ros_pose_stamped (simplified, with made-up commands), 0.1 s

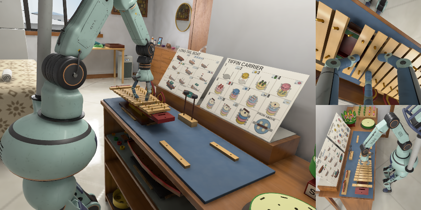R 389 150 128, 0 -3 -100, 0 100 -3, 50, tips 0 -32 147, 30 16 146, -28 16 146. Base. Camera -144 -860 501, 49 80 -34, 86 -50 7
pose: {position: {x: 0.3886, y: 0.1500, z: 0.1275}, orientation: {x: 0.002, y: 1.000, z: -0.016, w: 0.001}}
gripper: {position: 0.0496}
thumb: {thumb_x: 0.0000, thumb_y: -0.0322, thumb_z: 0.1467}
index: {index_x: 0.0296, index_y: 0.0165, index_z: 0.1459}
middle: {middle_x: -0.0279, middle_y: 0.0163, middle_z: 0.1463}
base: {forward: 0.0000, left: 0.0000, turn_left: 0.000}

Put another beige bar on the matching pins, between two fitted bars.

pose: {position: {x: 0.3893, y: 0.1466, z: 0.1417}, orientation: {x: 0.011, y: 1.000, z: -0.016, w: 0.001}}
gripper: {position: 0.0516}
thumb: {thumb_x: 0.0000, thumb_y: -0.0321, thumb_z: 0.1467}
index: {index_x: 0.0319, index_y: 0.0185, index_z: 0.1462}
middle: {middle_x: -0.0273, middle_y: 0.0164, middle_z: 0.1464}
